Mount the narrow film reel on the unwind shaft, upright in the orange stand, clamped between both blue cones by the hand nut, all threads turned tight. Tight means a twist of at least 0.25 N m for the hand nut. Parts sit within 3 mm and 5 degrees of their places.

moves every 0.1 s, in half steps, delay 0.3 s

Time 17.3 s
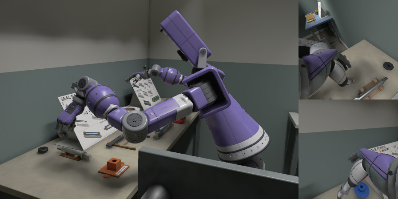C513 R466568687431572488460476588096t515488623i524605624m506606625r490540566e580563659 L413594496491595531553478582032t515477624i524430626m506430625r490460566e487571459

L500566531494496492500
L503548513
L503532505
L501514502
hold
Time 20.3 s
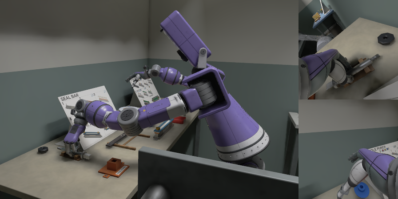C513 R466568687431571488460476588096t515488623i524605624m506606625r490540566e580563659 L413626514508598516543483589014t515471624i524443626m506442625r490460563e483576486

hold
L500496500m500512495r500499497
L500488500
L500476500
L501460498503502503500r500499499
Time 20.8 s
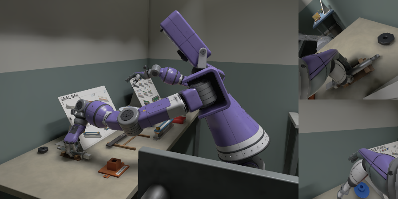C513 R465568687431571488460476588096t515488623i524605624m506606625r490540566e580563659 L413626514508598516543483589013t515471624i524443626m506443625r490460559e483576486

L504454495507506504500
L508456488515512504500
L511462482523516506500r499499499
L514468481526518509500
L514470479528520510500
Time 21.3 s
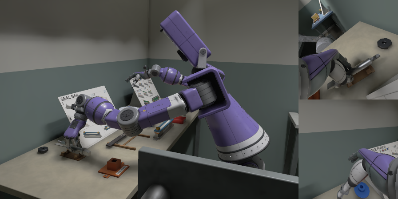C513 R465568687431571488460476588096t515488623i524605624m506606625r490540566e580563659 L413618514506598519546480586013t515471624i524443626m507442626r490458557e482575482

L514470479528522510500
L514472479528522510500e529506433
L512472479528520510500e530504436
L512472479528520510500e533504443
L514472481528520510500t504477492m498513493e534504447
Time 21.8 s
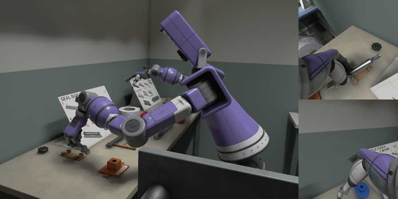C513 R465568687431571488460476588096t515488623i524605624m506606625r490540566e580563659 L417610509503591542563466569013t514471624i524443626m507442626r489457556e488579464

L514472481528520510500
L514472479528520510500
L512472479528520510500
L517474478528522510500
L521478479528520510500
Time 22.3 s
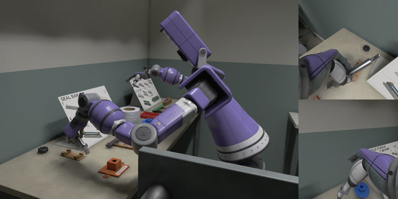C513 R465568687431571488460476588096t515488623i524605624m506606625r490540566e580563659 L420603505505577563578457546013t514471624i524443626m506442626r489457556e497581448

L524480480528520510500
L528480481528520512500
L533482480528520512500
L536486481528522510500
L541488480528522510500
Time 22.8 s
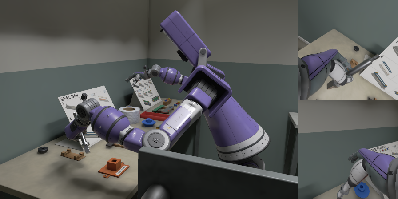C513 R465568687431571488460476588096t515488623i524605624m506606625r490540566e580563659 L426596500512559580588457518013t514471624i524443626m505442626r489457556e507582439

L545490481528520510500
L547490480528520510500
L549492482528522510500
L549492482526522509500t506477492
L549492482528522510500
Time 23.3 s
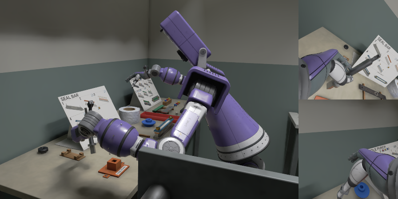C513 R465568687431571488460476588096t515488623i524605624m506606625r490540566e580563659 L437592495523539589593466490013t514471624i523443626m505442626r489457556e518587433

L549492482528522510500
L546492484529522508500
L546492484527522508500
L548492484528522510500
L543498487524518509500
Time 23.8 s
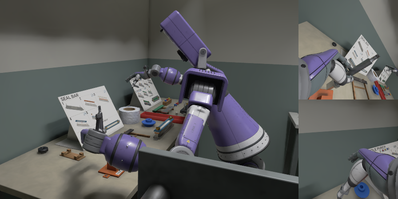C513 R465568687431571488460476588096t515488623i524605624m506606625r490540566e580563659 L451590490538518591592481465013t514471624i523443626m505443626r489457556e527594434

L536506489521516508500
L524520494513512504500
L515532498508508502500
L506532500504506501500
L502526501
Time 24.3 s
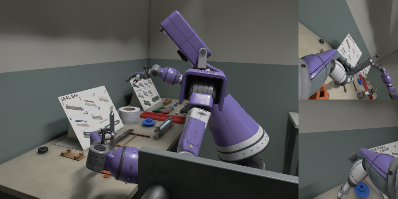C513 R466568687431571488460476588096t515488623i524605624m506606625r490540566e580563659 L462589486552502586586498448013t515472624i523444626m505443625r489457556e530601438

L500512500
hold
hold
L499504502498494499500
L499508504499490498500
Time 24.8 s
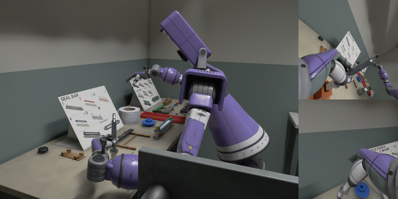C513 R465568687431571488460476588096t515488623i524605624m506606625r490540566e580563659 L463596486554500584584500446013t515472624i523444626m505443625r489457556e530603441

L501510504
L501510502500496500500
L499510502
L500506500
hold
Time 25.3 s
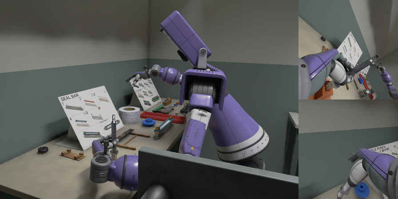C513 R466568687431571488460476588096t515488623i524605624m506606625r490540566e580563659 L463598486550500586586499450013t515472624i523444626m505443625r489457556e533604441

hold
hold
L500502500
L500506500
L501514502
L501520502
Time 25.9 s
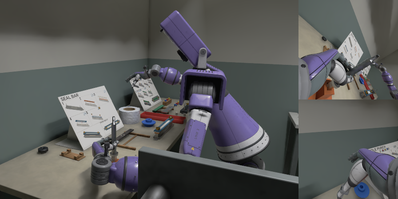C513 R465568687431571488460476588096t515488623i524605624m506606625r490540566e580563659 L463599486550500587587499450013t515472624i523444626m505443625r489457556e533605442

L500522500t504476493m500511495
L500520500
L500516500
L502510501
L502504501
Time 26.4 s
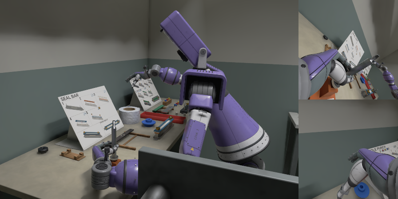C513 R465568687431571488460476588096t515488623i524605624m506606625r490540566e580563659 L463604487550500587587499450013t514472624i523444626m506443625r489457556e533606443

hold
hold
R501512511499510498500t500505501i500491501m500494500 L500500500t502488497i499507498m500506498
R504528524495524495500t500511501i500486501m500489500 Lt499500500i500501500m500501500
R506550539492540492500t500511501i500486501m500488500 Lt500501500i500499500m500499500
R507564550491550489500t500513500i500489500m500488500 Lt500501500i500498500m500498500
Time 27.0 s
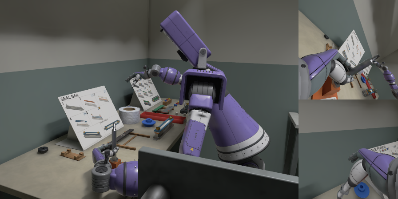C513 R465568687431571488460476588096t515488623i524605624m506606625r490540566e580563659 L463606487550500587587499450013t515472625i523443626m506443626r489457556e533606444

R507570550491556489500t500512500i500496500m500488500 Lt500501499i499498499m500498499
R508572546491558489500t500506500i500496500m500495500e439538479 Lt500502500i499497500m500497500
R509576542489558487500t500505500i500497500m500495500e434532477 L497500495t501507499i500489499m500490499r500501504
R510578538489558487500t500505500i500498500m500499500r500500499 L494500490t501511500i500485500m500486500r501502506
R505578533491552489500t500515499i500494500m500493499r500500497 L484492475t501508500i501486500m500487500r501503507
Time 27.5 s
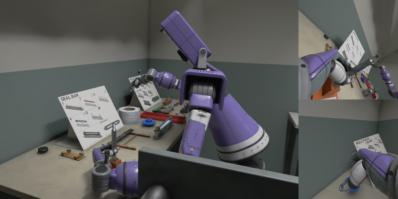C513 R467582698436577507493485599069t515504624i524587626m506590625r490540566e571572656 L463606487550500587587499450018t514474625i524441626m506441626r489457556e533606444

R498574529493544490500t500503500i500499500m500498500r500500499 L473482461501500498500t500498500i500498500m500498500r500501505
R489570526496530493500t500497500r500500501 L470466460500500492500t499500500i500497500m500497500r500500504
R479564521499516496500 L469446470499498483500t500506500i500493500m500493500
R481548517m500501500 L468422489499498473500t500514500i500486500m500486500r500500502e479462471
R485530510 L469404506499498466500t500517500i500483500m500483500e481460470
